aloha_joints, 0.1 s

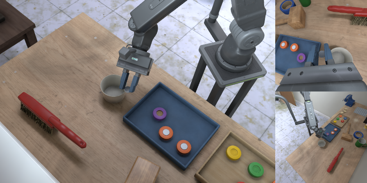R joints 7 18 116 77 43 62, 428 62 115, 49 61 -62, 78 -62 0, 20. Camera 600 538 873, -22 -50 -84, -95 32 5
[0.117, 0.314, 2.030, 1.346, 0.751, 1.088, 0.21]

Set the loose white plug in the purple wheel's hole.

[0.049, 0.249, 2.166, 1.434, 0.719, 1.002, 0.12]
